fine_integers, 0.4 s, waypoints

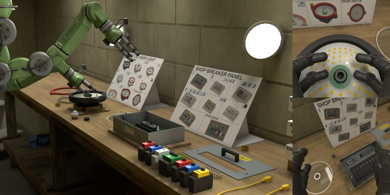R 592 -365 335, 61 -33 -72, -47 -88 0, 126, tips 18 -74 147, 18 74 147, -18 74 147, -18 -74 147. L 571 39 91, 72 -10 -69, -14 -99 0, 48, tips 18 32 130, 18 -32 131, -18 -32 130, -18 32 130. Base. Camera -296 -1898 544, 52 83 -22, 85 -53 0
59150,-36468,33539,26753,-6629,10766,12610,1842,-7385,14667,1842,7370,14671,-1842,7367,14672,-1842,-7367,14673,57128,3949,9123,28282,-1950,12186,4755,1842,3185,13038,1842,-3170,13068,-1842,-3162,13027,-1842,3185,13036,0,0,0

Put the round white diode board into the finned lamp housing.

59159,-36496,33543,26750,-6627,10768,12610,1842,-7381,14669,1842,7362,14675,-1842,7362,14674,-1842,-7362,14674,57144,3948,9462,28323,-1876,12186,4741,1842,3139,13062,1842,-3166,13079,-1842,-3422,13118,-1842,3517,13126,28,68,3
